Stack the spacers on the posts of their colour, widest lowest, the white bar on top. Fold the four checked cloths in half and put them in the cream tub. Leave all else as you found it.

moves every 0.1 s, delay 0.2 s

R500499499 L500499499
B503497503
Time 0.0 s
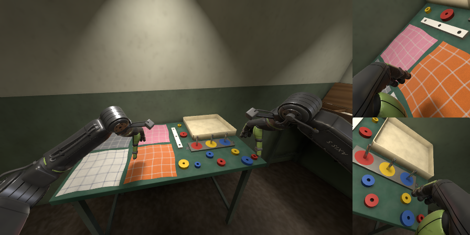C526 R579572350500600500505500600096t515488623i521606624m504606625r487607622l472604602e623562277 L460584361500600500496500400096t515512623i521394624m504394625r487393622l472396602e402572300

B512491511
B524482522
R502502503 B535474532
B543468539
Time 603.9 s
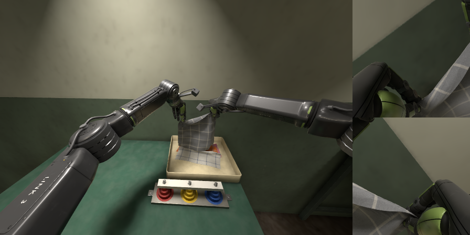C526 R554562397519590540491462592000t516546623i523552626m508551626r488547622l473549609e595526295 L512567397516599503479506402000t515459625i522449626m508449625r488453622l473451610e451543315

hold
hold
hold
hold
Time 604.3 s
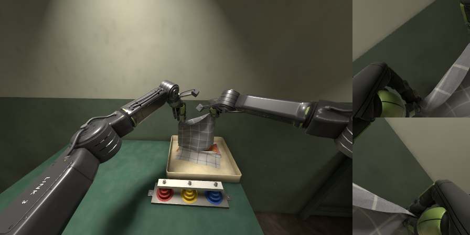C526 R554562398519590540490461592000t516546623i523552626m508551626r488547622l473549609e595526295 L512567397516599503479507402000t515459625i522449626m508449625r488453622l473451610e452543315

L498499498
hold
hold
hold
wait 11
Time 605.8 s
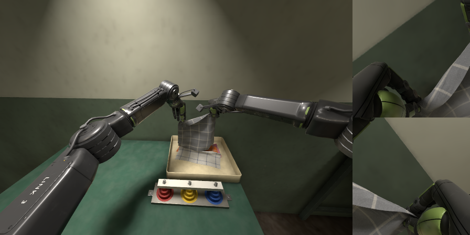C526 R554562398519590540490461592000t516546623i523552626m508551626r488547622l473549609e595526295 L512567397516599503479507402000t515459625i522449626m508449625r488453622l473451610e451543315

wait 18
R500499496499500500500 L499499496499500500500
R499500493 L499500493
R499500491499500500500 L498501492498501500500
R499501490498500500500 L498503491
R499502489498500500500 L499503490497500500500
R498503488498500500500 L498504489497499500500
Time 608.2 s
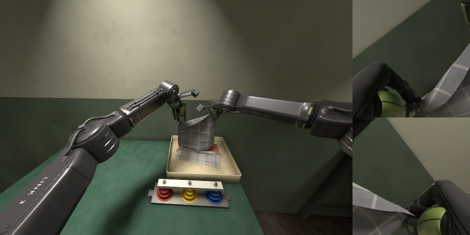C526 R554563395519590538491463592000t516546623i523552626m508551626r488547622l473549609e596526294 L512568395516599501479504402000t515459625i522449626m508449625r488453622l473451610e449544316

R499504487498500500500 L498504489497500500500
R499505486498500500500 L498506488497500500500
R499506485498500500500 L499506487496500500500e495501500
R499507485498500500500 L499508487496500500500e494501500
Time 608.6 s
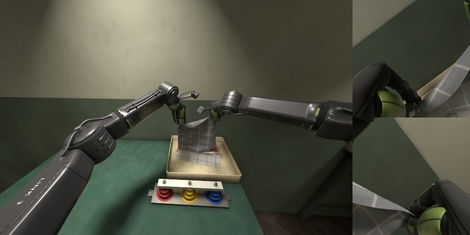C526 R554565390519592536491466593000t516546623i523552626m508551626r488547622l473549609e599525292 L512570391516599497479500402000t515459625i522449626m508449625r488453622l473451610e446545316

R499508485497500500500 L499508487497500500500
R498509485497500500500 L499511487497500500500
R498512484497500500500 L498513486
R499513484497500500500 L498514486497501500500
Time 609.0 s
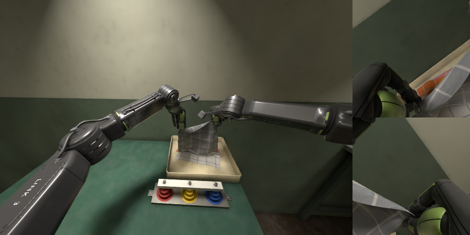C526 R554569384518593532491469595000t516546623i523552626m508551626r488547622l473549609e602526290 L511574385515598492479495402000t515459625i522449626m508449625r488453622l473451610e443547316

R499513484497500500500 L498514486497500500500
R499513484497500501500 L499514486497500500500
R499513484497500501500 L499514485497500500500
R499512484497500500500 L499513485497500500500
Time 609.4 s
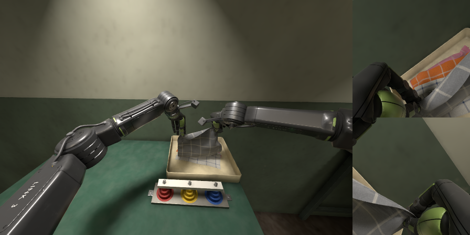C526 R554575377518594528491473596000t516546623i523553626m508551626r488547622l473549609e605527289 L511581380515598488479492403000t515459625i522449626m508449625r488453622l473451610e438551316

R499512484497500500500 L499513485497500501500
R499512484497500501500 L498513485497500500500
R499512484496499501500 L499512485497500500500
R499511484496499501500 L499512485497500500500
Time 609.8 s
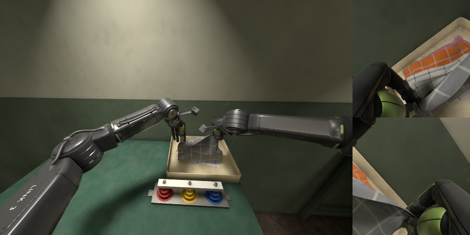C526 R553581370517596524491477597000t516546623i523553626m508551626r488547622l473549609e607529287 L511587374515598484479487403000t515459625i522449626m508449625r488453622l473451610e435554316

R499511485496500502500e504500496 L499512485497500500500
R499511485496500502500 L498512485497501500500e493503499
R499510486496500501500 L498513486496501500500e495503499
R499511486496500501500 L499512487497500501500e497506499
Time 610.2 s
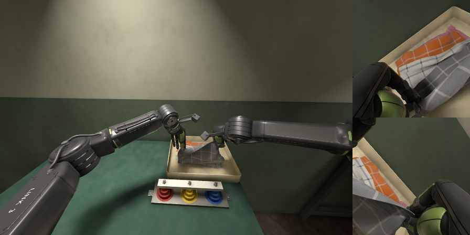C526 R553586364514597519491482598000t516546623i523553626m508551626r488547622l473549609e610529286 L511593367515597480479483404000t515459625i522449626m508449626r488453622l473451610e432557315

R499511487496499502500 L499512487497500501500
R499511488496499502500 L499511487497500501500
R499510488496500502500 L499511488497500500500
R499509489497500502500 L499511489497500500500
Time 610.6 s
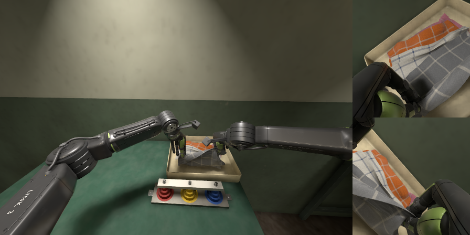C526 R553591358511598513491488599000t516546623i523553626m508551626r488547622l473549609e612531284 L510598362514596476479479405000t515459624i522449626m508449626r488453622l473451610e431559315

R499508490497500501500 L499510491
R499508491497500501500 L499509492498500501500
R499508493497500501500 L499508493498500501500
R499507494497500501500 L499507494498500500500
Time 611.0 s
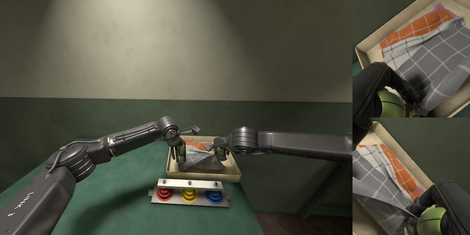C526 R553596354509599509491492599000t516547623i523553626m508551626r488547622l473549609e613533284 L511603358513595472479475405000t515459624i522449626m508449626r488453622l473451610e430562315

R499506494 L499507495498500500500
R499505495499500501500 L499506495498500501500
R499504495499500501500 L499505496
R499503496498500500500 L499504497499500500500
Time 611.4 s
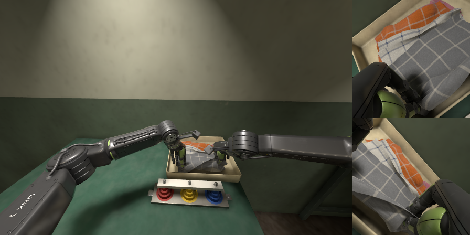C526 R552600351508600505491496600000t516547623i523553626m508551626r488547622l473549609e614534284 L510607355512594469480472406000t515459624i522449626m508449626r488453622l473451610e430563314

hold
hold
hold
hold
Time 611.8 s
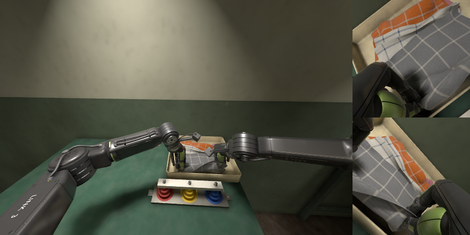C526 R552601350508600503491497600000t516547623i523553626m508551626r488547622l473549609e614535284 L510609355512594468480471407000t515459624i522449626m508449626r488453622l473451610e430564314

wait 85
R500498499 L498498498499500497500
R500497498499500499500 L498497498499499494500
R499496498498499498500 L497496498498497492500
R498496499497499497500 L496496497497496490500
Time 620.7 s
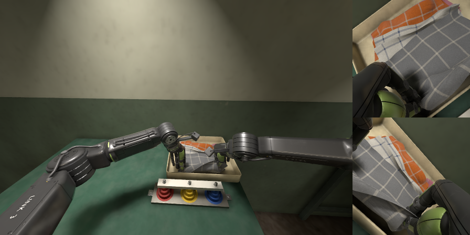C526 R552600350508600503491498600000t516547623i523553626m508551626r488547622l473549609e613534284 L510608354516593467479471407000t515459624i522449626m508449626r488453622l473451610e427565314

R498496499497500497500 L496496497497497489500
R499495499497500497500 L497496497498497490500
R499496499497500497500 L497496498498497491500
R499497499498500498500 L498497498498498493500
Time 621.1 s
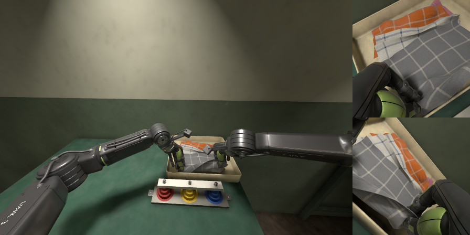C526 R553599350512599499491503600000t516547623i523553626m508551626r488547622l473549609e612532285 L510607354531588465479471407000t515459624i522449626m508449626r488453622l473451610e422569311

L498498498499499496500
hold
L500499499
R500499499
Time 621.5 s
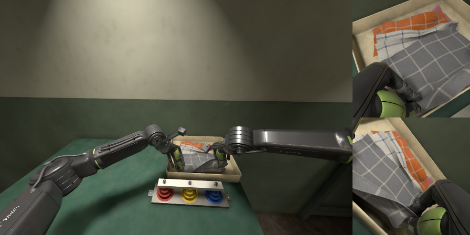C526 R552599350514599497491505599000t516547623i523553626m508551626r488547622l473549609e611532286 L509606353538585464479470407000t515459624i522449626m508449626r488453622l473451610e419571310

hold
hold
L500499499
hold
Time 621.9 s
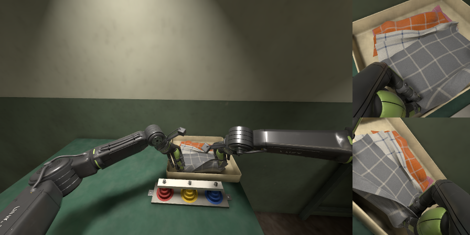C526 R552599350514599497491505599000t516547623i523553626m508551626r488547622l473549609e611532286 L509606353538585464479470407000t515459624i522449626m508449626r488453622l473451610e419571310

L500500500
hold
L500499499
hold
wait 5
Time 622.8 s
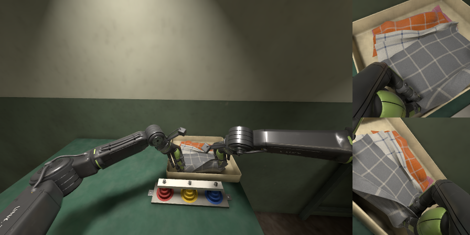C526 R552599350514599497491505599000t516547623i523553626m508551626r488547622l473549609e611532286 L510606353538585464479470407000t515459624i522449626m508449626r488453622l473451610e419571310

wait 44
R500499502499500499500 L500499501
R500499505498500499500 L500499502501499499500
R501499508 L500499504500499499500
R501499509498500500500 L500499505
R501499510497500500500 L501498506e505495503
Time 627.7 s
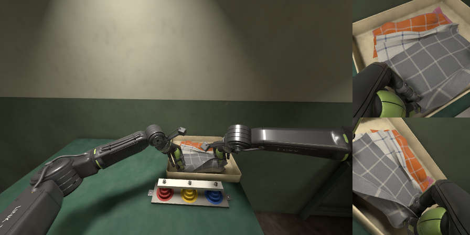C526 R553599352515599495491506599000t516547623i523553626m508551626r488547622l473549609e609532287 L510606355539585465480471407000t515459624i522449626m508449626r488453622l473451610e420571310

R501499512497500501500 L501498507500500501500
R501500513497500501500 L501498507
R502501514497500501500 L502499508499500501500
R502502515497500501500 L502500508
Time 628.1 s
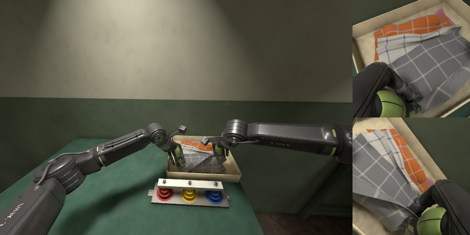C526 R554599357514599490491511599000t516547623i523553626m508551626r488547622l473549609e607533289 L510606358538585464480470407000t515459624i522449626m508449626r488453622l473451610e422569311

R502503515497500501500 L502500508
R501505515496500501500 L502501508499500501500
R501507514496500502500 L501501509
R502507513496500502500 L501502508500500501500
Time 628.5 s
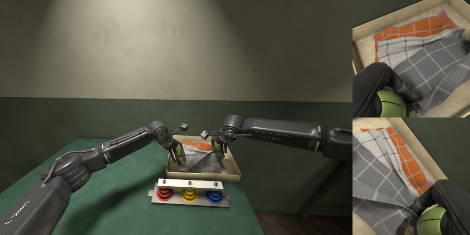C526 R555601364512598485491517598000t516547623i523553626m508551626r488547622l473549609e603535293 L511607362537585463480468407000t515459624i522449626m508449626r488453622l473451610e426569313

R502507512497500502500 L502502508500501501500
R501507511497501501500 L502503507
R501508510497501501500 L501503506500500501500
R500508508498500502500 L500503505500500501500
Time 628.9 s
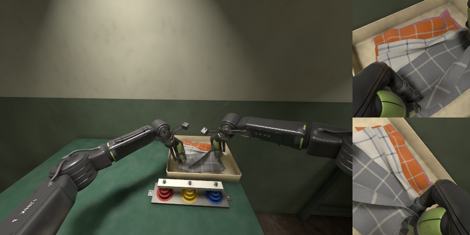C526 R556605370509597479491522597000t516547623i523553626m508551626r488547622l473549609e600538297 L512608365535585462480467408000t515459624i522449626m508449626r488453622l473451610e430569314

R500508507498500501500 L501502504500500501500
R500506505498500501500 L501502502500500501500
R500504504 L500501502
R501502502 L500500501
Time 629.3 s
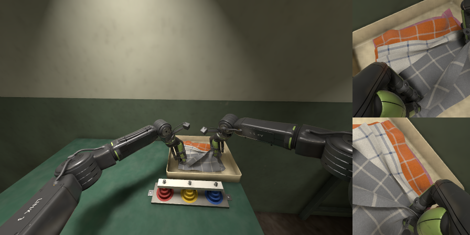C526 R556608373507597475490525596000t516547623i523553626m508552626r488547622l473549609e597542299 L513610367534586461480466408000t515459624i522449626m508449626r488453622l473451610e433569314

R500500499 L499498497
L499498497
hold
hold
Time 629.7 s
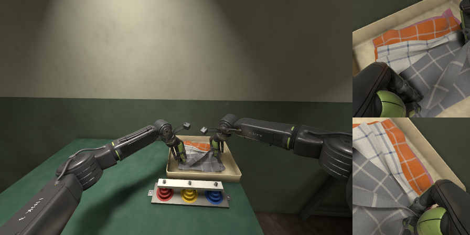C526 R556608373507597475490525596000t516547623i523553626m508552626r488547622l473549609e597542299 L513610368534586461480466408000t515459624i522449626m508449626r488453622l473451610e432569314

hold
hold
hold
hold
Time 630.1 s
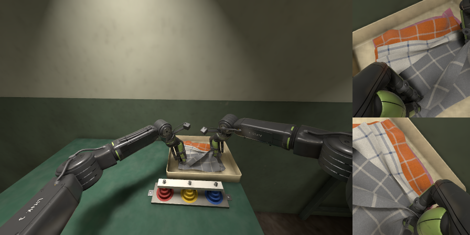C526 R556608373507597475490525596000t516546623i523553626m508552626r488547622l473549609e597542299 L513610368534586461480466408000t515459624i522449626m508449626r488453622l473451610e433569314

hold
hold
hold
hold
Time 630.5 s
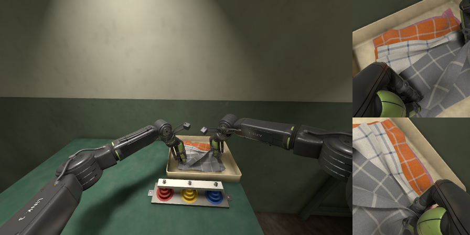C526 R556608373507597475490525596000t516547623i523553626m508552626r488547622l473549609e597542299 L513610368534586461480466408000t515459624i522449626m508449626r488453622l473451610e433569314

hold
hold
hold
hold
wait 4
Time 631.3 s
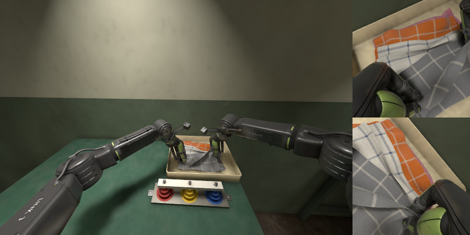C526 R556608373507597475490525596000t516547623i523553626m508552626r488547622l473549609e597542299 L513610368534586461480466408000t515459624i522449626m508449626r488453622l473451610e433569314

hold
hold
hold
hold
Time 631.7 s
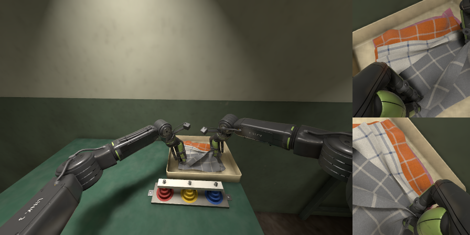C526 R556608373507597475490525596000t516547623i523553626m508552626r488547622l473549609e597542299 L513610368534586461480466408000t515459624i522449626m508449626r488453622l473451610e433569314

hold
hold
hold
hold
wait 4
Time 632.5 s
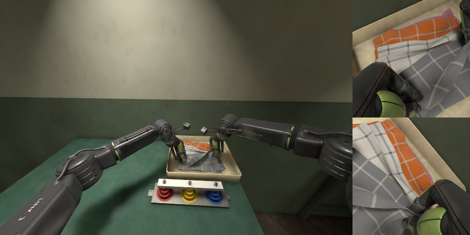C526 R556608373507597475490525596000t516547623i523553626m508552626r488547622l473549609e597542299 L513610368534586461480466408000t515459624i522449626m508449626r488453622l473451610e433569314

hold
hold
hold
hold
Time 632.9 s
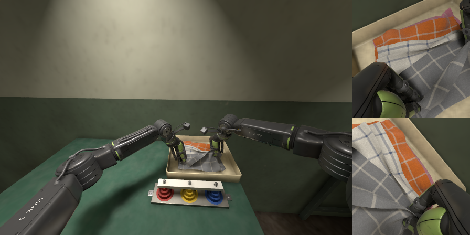C526 R556608373507597475490525596000t516546623i523553626m508552626r488547622l473549609e597542299 L513610368534586461480466408000t515459624i522449626m508449626r488453622l473451610e433569314

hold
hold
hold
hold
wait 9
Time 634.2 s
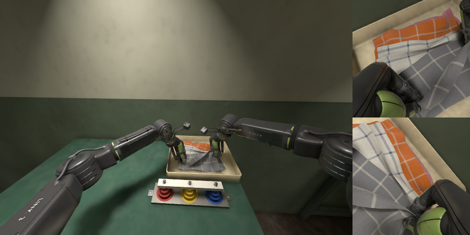C526 R556608373507597475490525596000t516547623i523553626m508552626r488547622l473549609e597542299 L513610368534586461480466408000t515459624i522449626m508449626r488453622l473451610e433569314

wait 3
L500499500501501501500t505461478i496525488
L500498502502501501500t503476487i498512494m496505496r499493501l498493501
L500498503503501501500t500503498i499492500m496489500r499480502l496482501
L500498503504500501500t500521500i500478499m497478500r500479500l499475500
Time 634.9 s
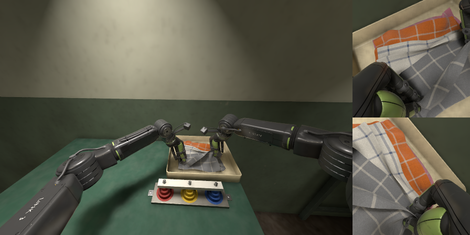C526 R556608373507597475490525596000t516547623i523553626m508551626r488547622l473549609e597542299 L513610368532587462480468408000t515459624i522448626m507448626r488451622l472450610e433569314

L500498503504500501500t500524501i499478499m499481500r500481499l501482499
L500498503504500501500t500521501i499482499m499486500l502490499
L500498504504501502500t500508500i499494500r500494499l502495499
L500498504504501502500t500501500m500498500
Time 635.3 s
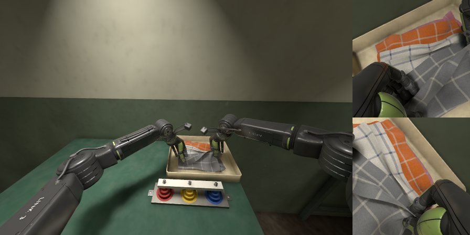C526 R556608373507597475490525596000t516547623i523553626m508551626r488547622l473549609e597542299 L513609370531589467480472406038t515480624i521426625m504428625r487428622l471426610e433568314

L500498505504500501500
L500498505504500501500i500501500
L500498505504501502500
L500498505504501502500
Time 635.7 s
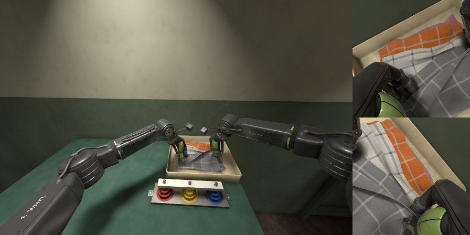C526 R556608373507597475490525596000t516547623i523553626m508551626r488547622l473549609e597542299 L513609373528592472480477405041t515481624i521425625m504425625r487425621l473423609e434567315

L500498504504500502500
L500498504504500501500
L500497505504500501500
L500497506504500501500
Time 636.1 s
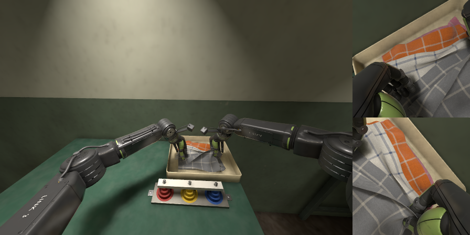C526 R556608373507597475490525596000t516547623i523553626m508551626r488547622l473549609e597542299 L513609376526594477479482404040t515481624i521426625m504425625r487425621l473423609e435567315

L499496506504500501500
L499496506504500501500
L499495506504500501500
L499494504503501501500
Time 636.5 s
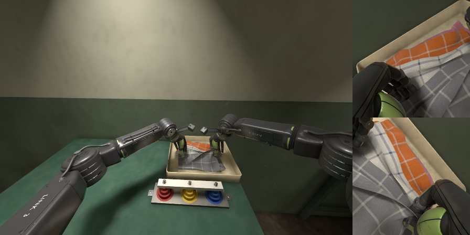C526 R556608373507597475490525596000t516547623i523553626m508551626r488547622l473549609e597542299 L513608379524596483480487403040t515481624i521426625m504425625r487425621l473423609e436566315

L498492503503501501500
L498491502
L498490501502499501500
L498488500502499501500
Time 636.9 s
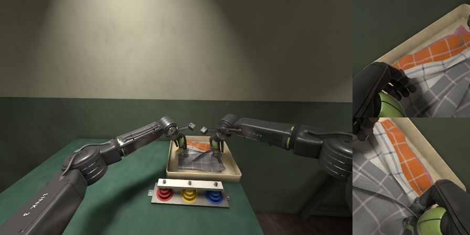C526 R556608373507597475490525596000t516547623i523553626m508551626r488547622l473549609e597542299 L513605381522597486479491403040t515481624i521426625m504425625r487425621l473423609e437565315

L498486500502500500500
L497484501502500500500
L497483501
L498484500501500501500
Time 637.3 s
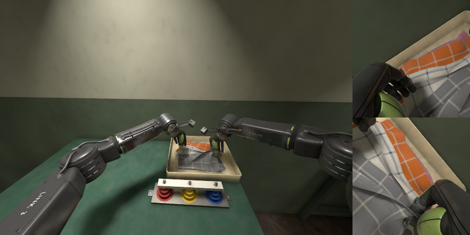C526 R556608373507597475490525596000t516547623i523553626m508551626r488547622l473549609e597542299 L512600382522597489480494402040t515481624i521426625m504425625r487425621l473423609e436562316

L499489499
Le499495500
hold
hold
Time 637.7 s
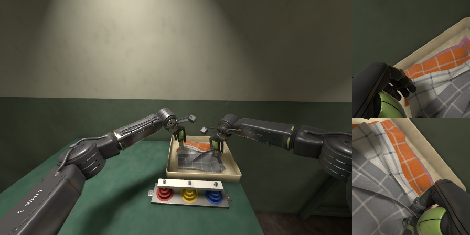C526 R556608373507597475490525596000t516546623i523553626m508551626r488547622l473549609e597542299 L512595382521597490480495402040t515481624i521426625m504425625r487425621l473423609e436559316

R499498500t504535479i495475488m497487493r500501500
R499498500501501501500t502522488i497485493m497495496r499508501l498507502
R500498501t500493500i499504499m496511500r499521502l497518502
R500497501501500500500t499474501i498519500m497523500r499529501l499525500
R499497501502500500500t499468501i498521499m499522500r500520499l501519499
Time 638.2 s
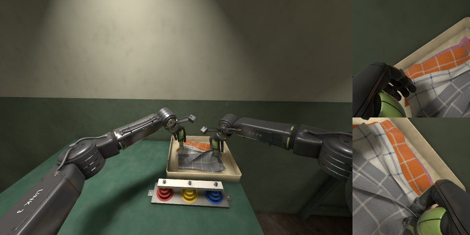C526 R556608373506597476491525596000t516547623i524553627m506552626r487551622l472553610e598542299 L512595382521597490480494402040t515481624i521426625m504425625r487425621l473423609e436559316

R499497501t500473500i498521498m499516499r501510498
R500497502502500501500t500489500i499509499m500506499r501504499l501507499
R500497503t500498500m500502500
R500498502502500500500t500502501 L499499499
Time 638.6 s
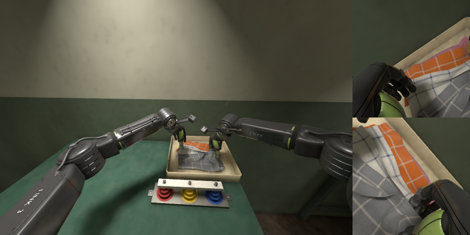C526 R556608375506597478491523597044t515517624i521576625m504576625r487575622l472575610e598542299 L512596382521597490480494402040t515481624i521426625m504425625r487425621l473423609e436559316

R499498503502500500500
R500497503502500501500t500501500
R500497503502500501500
R500497502502501501500
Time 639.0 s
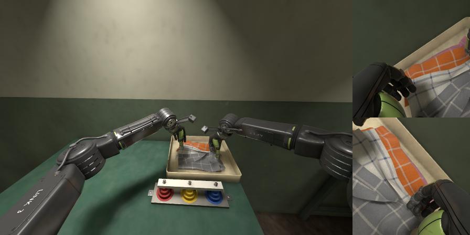C526 R556607376505598481491520598044t515517625i521577625m504577625r487577622l472579609e598542299 L512596382521597490480494402040t515481624i521426625m504425625r487425621l473423609e436559316

R499496502502501501500
R500495502503500501500
R500494502503500502500
R500493501503500502500
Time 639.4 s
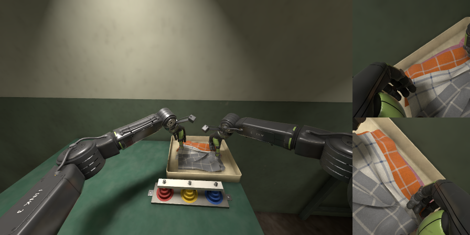C526 R556606378503599483491517598044t515517624i521577625m504577625r487577622l472579609e599542298 L512596382521597490480494402040t515481624i521426625m504425625r487425621l473423609e436559316

R500492501503500501500
R501491501503500501500
R501490500503500502500
R501490499503501502500
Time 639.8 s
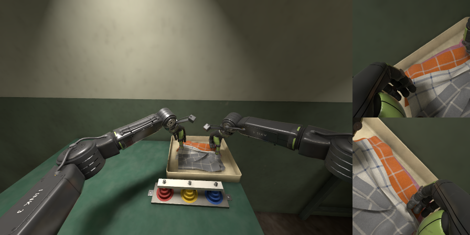C526 R557604379501599488491512599044t515517624i521577625m504577625r487577622l472579609e600541297 L512596382521597490480494402040t515481624i521426625m504425625r487425621l473423609e436559316

R500491498503501502500
R501490498503500501500
R501489499502500501500
R500488499502500501500
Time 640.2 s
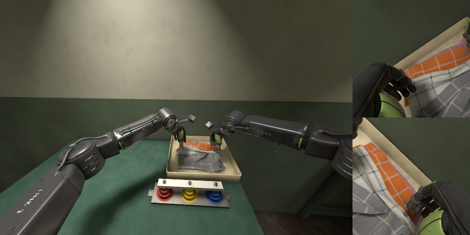C526 R557600379498600492491508599044t515517624i521577625m504577625r487577622l472579609e603540295 L512596382521597490480494402040t515481624i521426625m504425625r487425621l473423609e436559316

R501488499503500502500
R501488499503500502500
R501488498502500501500
hold
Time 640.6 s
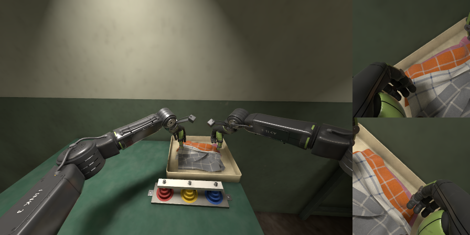C526 R558595380496600496491503600044t515517624i521577625m504577625r487577622l472579609e605539293 L512596382521597490480494402040t515481624i521426625m504425625r487425621l473423609e436559316

R499497499
R499499499
hold
R500498498t500494500i500506500m500506500r500506500l501506500 L500499499501500500500t500506500i500494500m500494500r500494500l500494500
